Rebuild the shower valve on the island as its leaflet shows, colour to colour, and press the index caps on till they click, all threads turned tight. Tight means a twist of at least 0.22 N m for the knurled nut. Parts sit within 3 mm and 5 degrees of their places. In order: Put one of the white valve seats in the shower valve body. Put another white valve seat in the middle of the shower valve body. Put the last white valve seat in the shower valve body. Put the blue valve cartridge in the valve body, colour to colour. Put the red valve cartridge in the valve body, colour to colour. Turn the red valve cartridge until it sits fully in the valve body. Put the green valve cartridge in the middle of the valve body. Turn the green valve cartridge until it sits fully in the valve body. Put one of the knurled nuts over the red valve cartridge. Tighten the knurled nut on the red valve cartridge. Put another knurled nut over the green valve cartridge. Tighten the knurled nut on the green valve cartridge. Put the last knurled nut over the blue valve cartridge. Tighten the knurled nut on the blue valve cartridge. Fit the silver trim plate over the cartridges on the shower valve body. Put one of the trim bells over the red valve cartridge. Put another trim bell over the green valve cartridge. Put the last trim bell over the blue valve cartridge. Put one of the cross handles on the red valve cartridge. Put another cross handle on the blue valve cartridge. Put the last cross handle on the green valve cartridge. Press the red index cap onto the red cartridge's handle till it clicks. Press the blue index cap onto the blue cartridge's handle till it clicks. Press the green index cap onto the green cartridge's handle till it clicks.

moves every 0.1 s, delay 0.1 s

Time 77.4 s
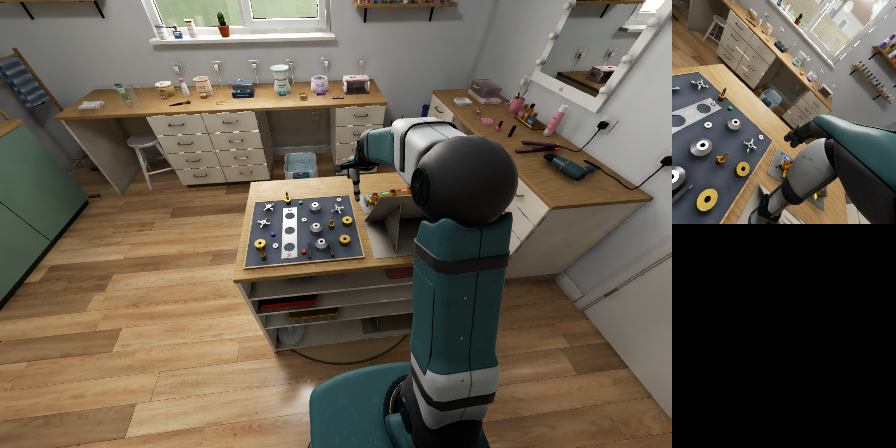C547 R515628408500600500486500599096t515488623i521606624m504606625e535542299 E493547

hold
B500500502
B500500507
B500500515
B500500523
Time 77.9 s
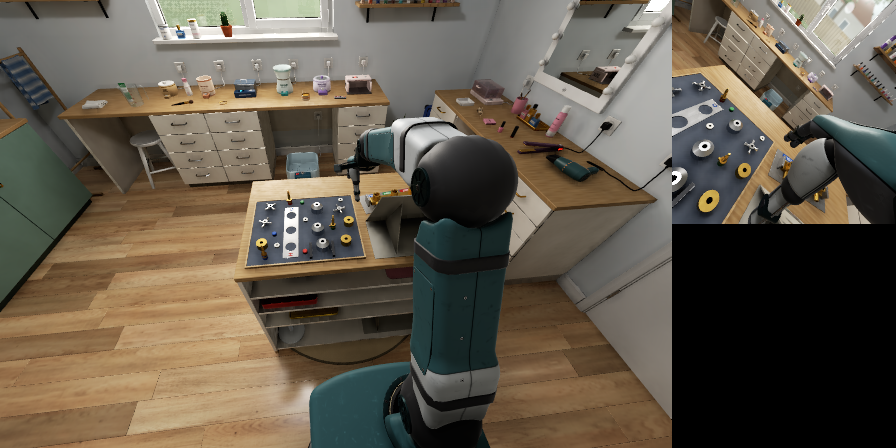C547 R515628408500600500486500599096t515488623i521606624m504606625e535542299 E493547

R499500500 B500500531
B500500537
B501500543
B501500550
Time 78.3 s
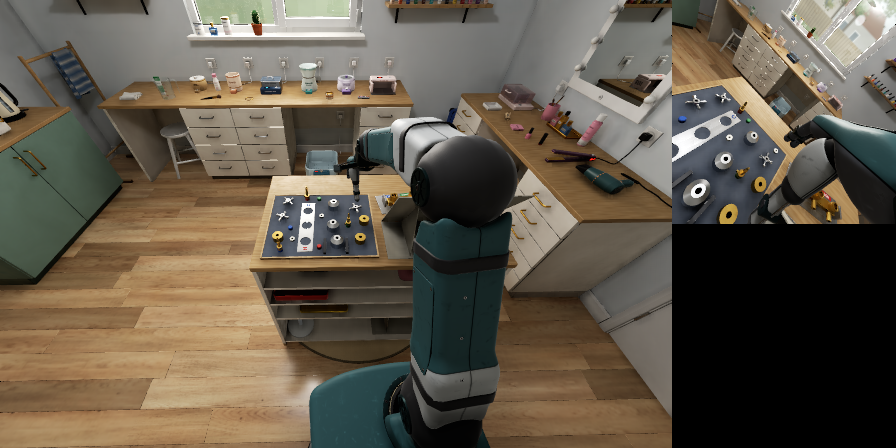C547 R515628408500600500486500599096t515488623i521606624m504606625e536542299 E493547

R499500500 B500500556
B500500561
B501500566
B501500570
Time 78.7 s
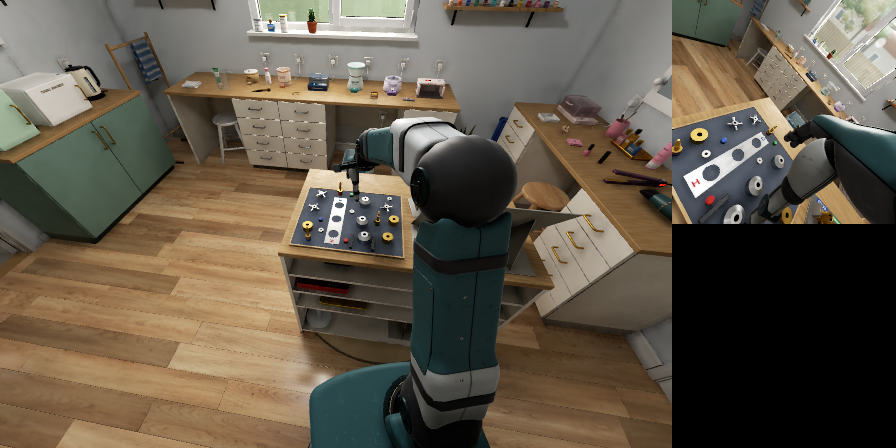C547 R515628408499600500486500599096t515488623i521606624m504606625e536542299 E493547

R500500500 B500500574
B500500578
B501500580
B501500581
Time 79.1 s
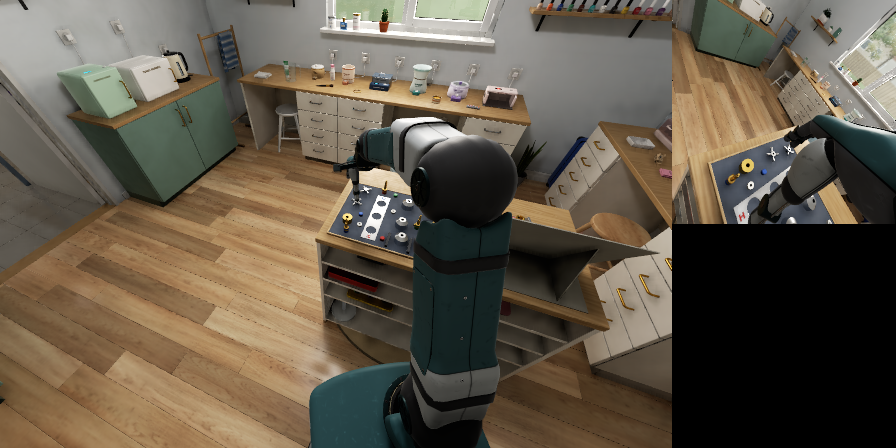C547 R515628408500600500486500599096t515488623i521606624m504606625e535542299 E493547

B501500582
B501500583
B500500583
R499500500 B500500582
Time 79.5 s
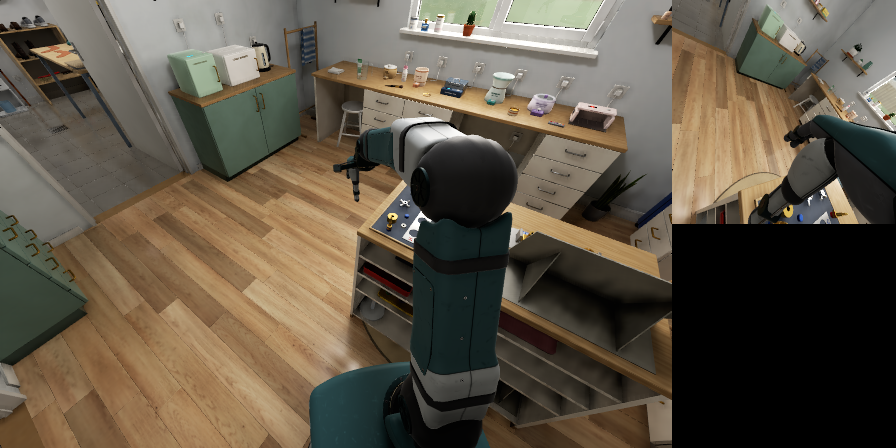C547 R515628407500600500486500599096t515488623i521606624m504606625e535542299 E493547

B501500580
B501500578
B500500575
B500500571
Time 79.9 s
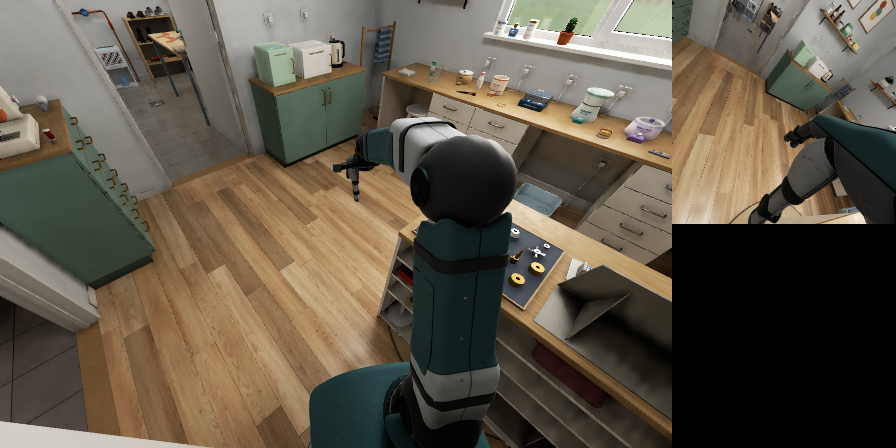C547 R514628407499600500486500599096t515488623i521606624m504606625e535542298 E493547

B501500567
R501500500 B501500562
B501500557
B500500551
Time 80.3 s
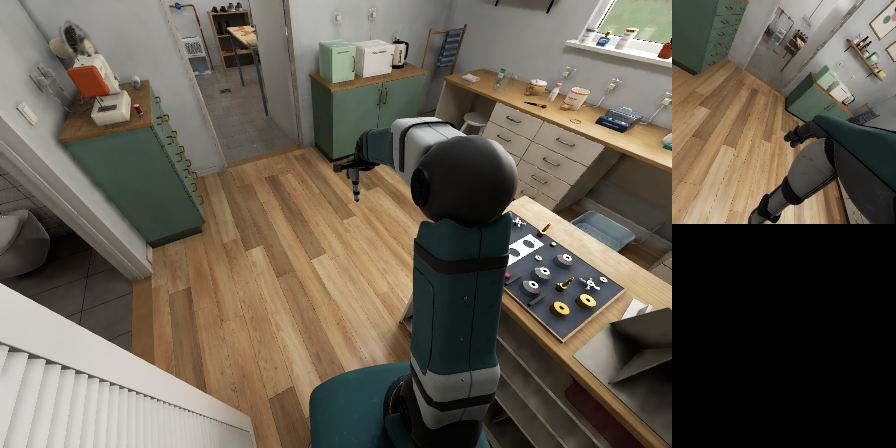C547 R515628407500600500486500599096t515488623i521606624m504606625e535542298 E493547

R500500500 B500500546
B500500539
B500500532
B500500524
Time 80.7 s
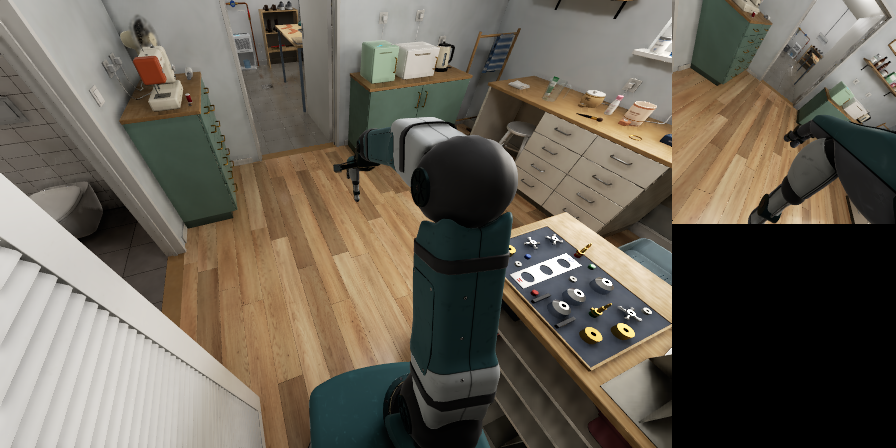C547 R515628407500600500486500599096t515488623i521606624m504606625e535542299 E493547

R501500500 B501500517
B500500510
R501500501 B501500503
B508500500
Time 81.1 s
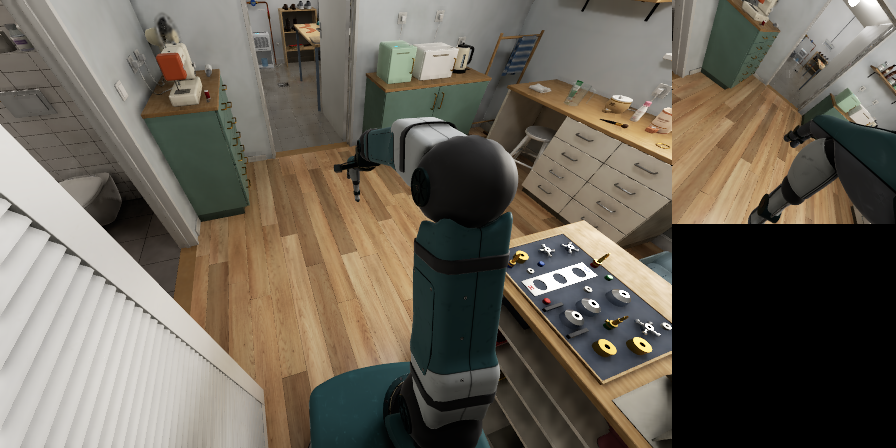C547 R515628408500600500486500599096t515488623i521606624m504606625e535542299 E493547

B518500499
B528500500
B538500500
B546500501
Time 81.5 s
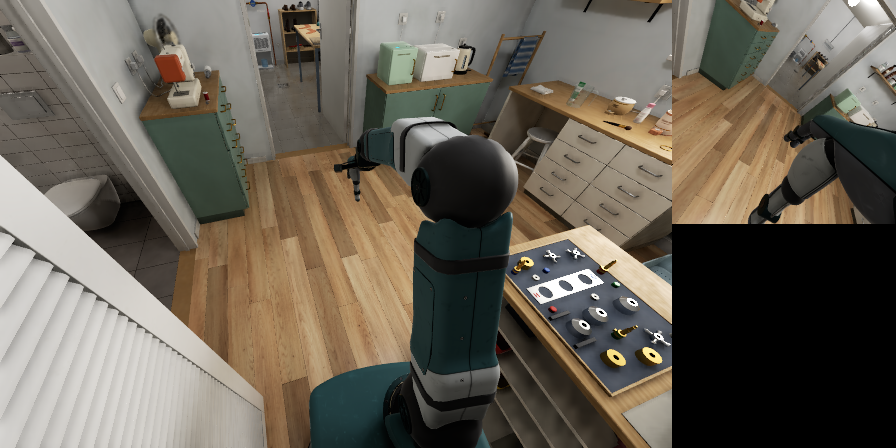C547 R515628408500600500486500599096t515488623i521606624m504606625e535542297 E493547

B553500501
B559500501
B564500501
B567500501
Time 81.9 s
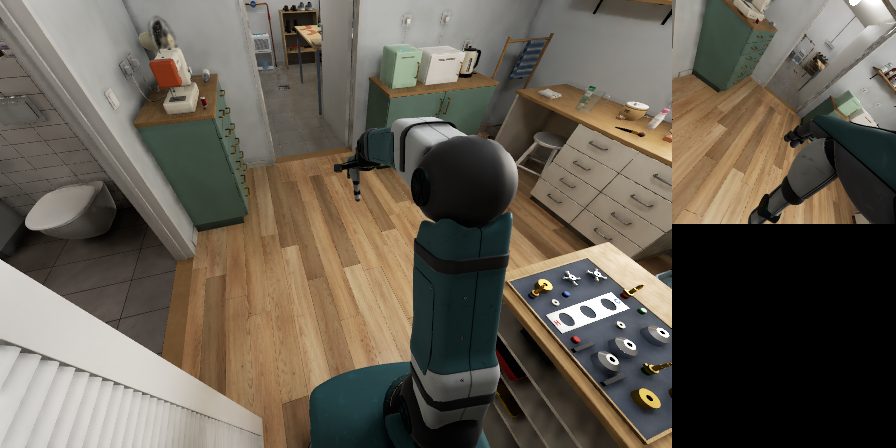C547 R515628408500600500486500599096t515488623i521606624m504606625e535542299 E493547

B567500501
B566500500
B564500500
B560500501
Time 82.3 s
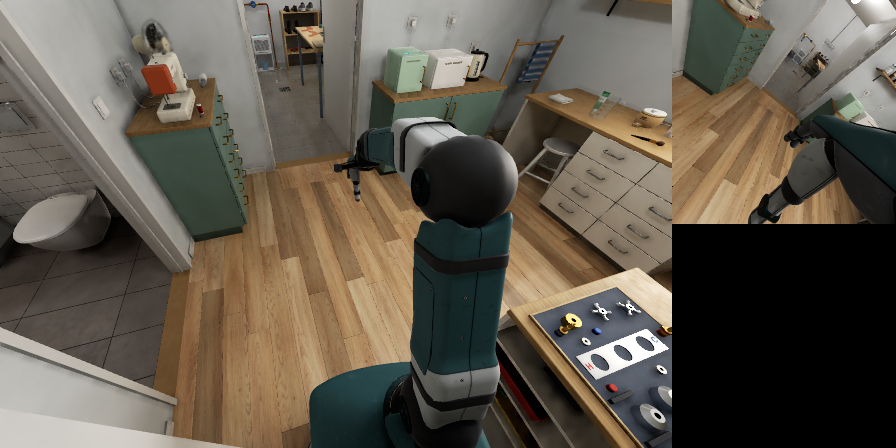C547 R515628408500600500486500599096t515488623i521606624m504606625e535542299 E493547

B554500501
B547500500
B538500500
B529500501
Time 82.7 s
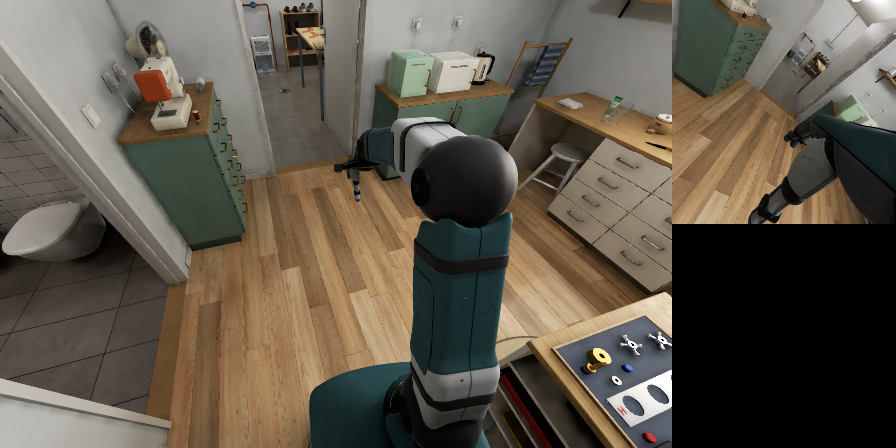C547 R515628407500600500486500599096t515488623i521606624m504606625e535542297 E493547

B519500501
B509500500
B504500498
B505500495
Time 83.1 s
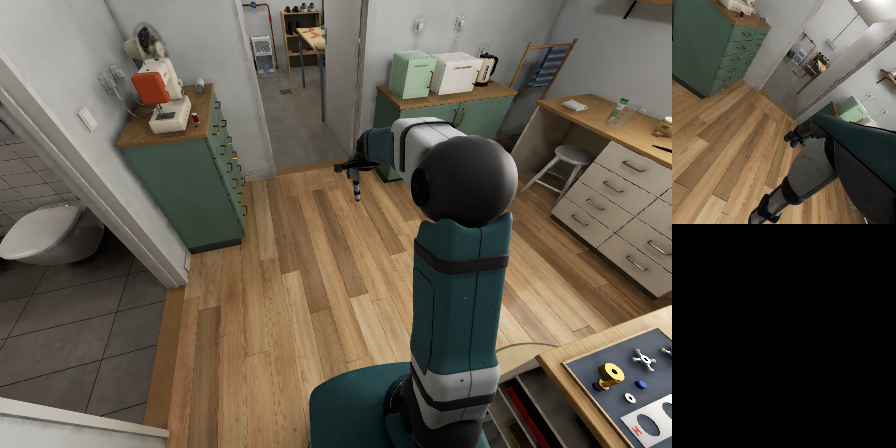C547 R515628408500600500486500599096t515488623i521606624m504606625e535542299 E493547

B510500491
B516500487
B522500483
B527499479
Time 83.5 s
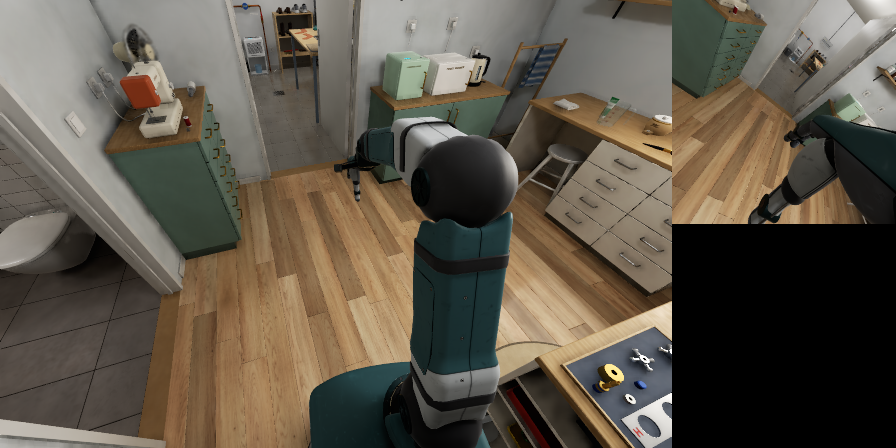C547 R515628408500600500486500599096t515488623i521606624m504606625e535542297 E493547

B532499476
R501501501 B536499474
B540499471
B544499467
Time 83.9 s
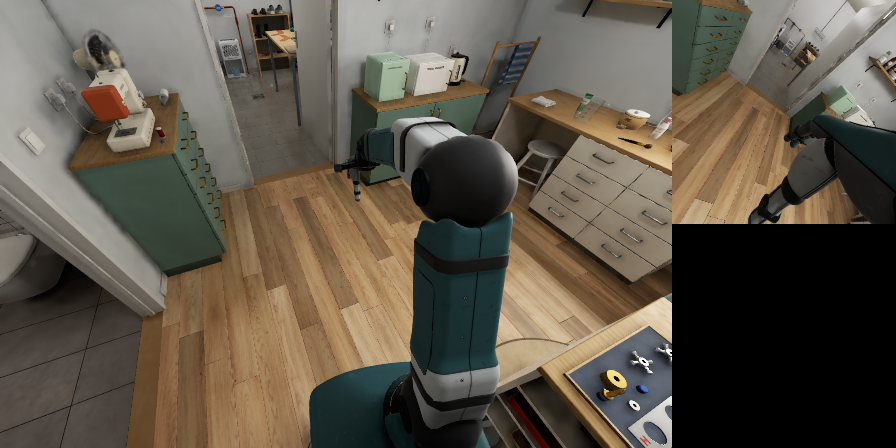C547 R515628408500600500486500599096t515488623i521606624m504606625e535542299 E493547

B549498463
B553498459
B556498459
B559498457
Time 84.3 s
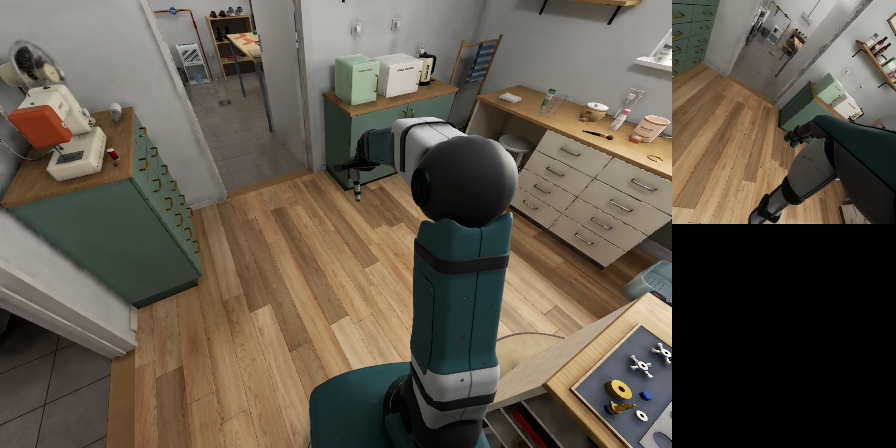C547 R515628408500600500486500599096t515488623i521606624m504606625e535542299 E493547

R501499500 B563497453
B566497450
B567497450
B569497449
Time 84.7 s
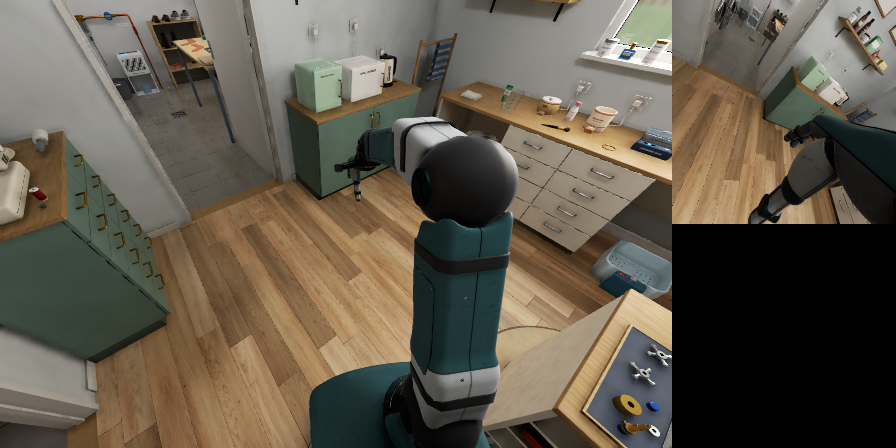C547 R515628408500600500486500599096t515488623i521606624m504606625e535542298 E493547

B571496447
B572496446
B573496446
B574496445
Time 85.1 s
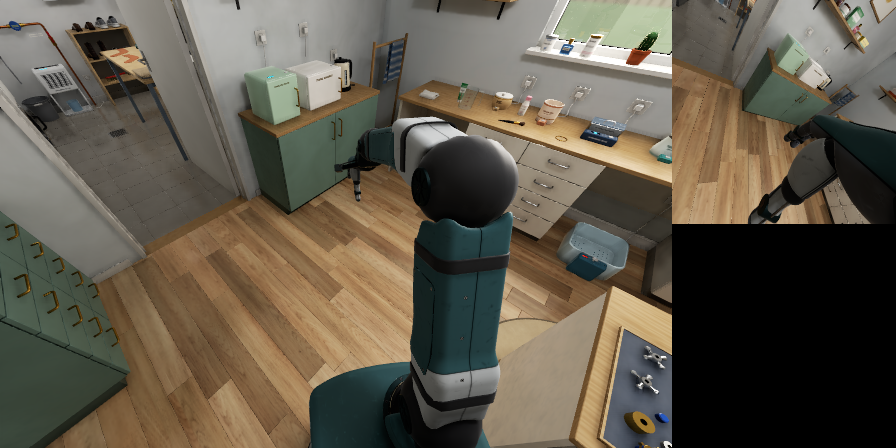C547 R515628408500600500486500599096t515488623i521606624m504606625e535542299 E493547

B575496445
B575496445
B573496446
B572496446
